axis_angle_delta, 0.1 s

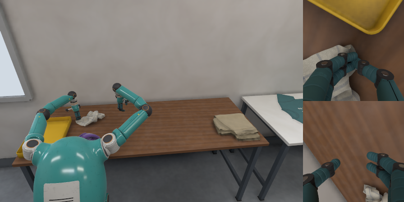R 571 -314 973, 30 -16 -94, -81 48 -34, 50, tips 0 -34 145, 12 33 147, -12 33 147. L 656 113 818, -11 -5 -99, 90 42 -12, 0, tips 0 4 145, 12 -1 145, -12 -2 146. Base. Camera -840 -391 1877, 85 -9 -52, -11 -99 0

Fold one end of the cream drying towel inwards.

right position: 0.0 0.0 0.0; gripper: 5.0; thumb: 0.0 0.0 0.0; index: 0.0 0.0 0.0; middle: 0.0 0.0 0.0
left position: 0.0 0.0 -0.1; rotation: 0.17 -0.85 0.50 0.1; thumb: 0.0 -2.4 -1.6; index: 0.0 1.6 -1.0; middle: 0.0 2.0 -1.1
